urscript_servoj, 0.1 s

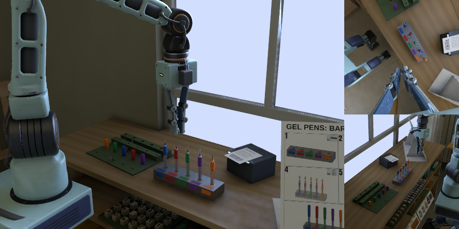R joints 133 0 99 115 -1 65 -103, 331 -210 243, 0 -1 -100, 93 -37 0, 10. Torso joints 283. Camera -509 -759 644, 78 52 -34, 56 -83 -1
servoj([2.3281, 0.0044, 1.7262, 2.0019, -0.0105, 1.1373, -1.7910])
rq_move(236)
set_torso([0.283])

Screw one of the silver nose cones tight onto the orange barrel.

servoj([2.3292, -0.0006, 1.7248, 1.9996, -0.0050, 1.1386, -1.8000])
rq_move(255)
